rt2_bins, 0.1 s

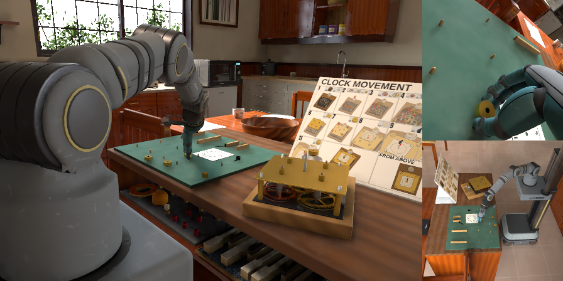R 558 403 23, -1 0 -100, 59 81 -1, 20, tips 13 22 105, 20 55 105, 6 54 106. Base. Camera -28 -344 323, 65 71 -26, 74 -67 1

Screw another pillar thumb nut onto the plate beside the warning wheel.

0 128 128 128 128 128 128 238 128 131 127 128 128 128 128 126 127 128 128 128
